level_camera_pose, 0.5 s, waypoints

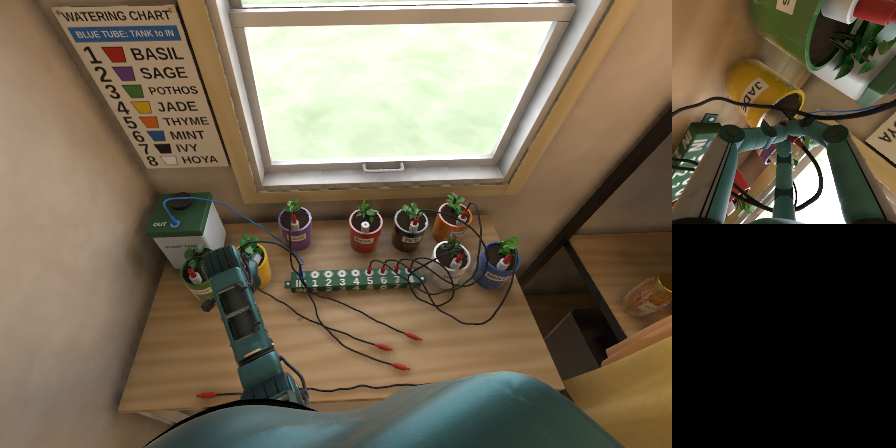R -240 730 447, -17 65 74, -15 -76 63, 2, tips 0 -4 144, 10 6 150, -10 6 150. Base. Head -40 52. Camera 874, 0 78 62, 100 0 0
R440682362483565574485424563002t500500500i500500500m500500500 B500500500 E500500

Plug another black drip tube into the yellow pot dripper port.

R440684362484566573484425564036t500480509i515508504m485509504
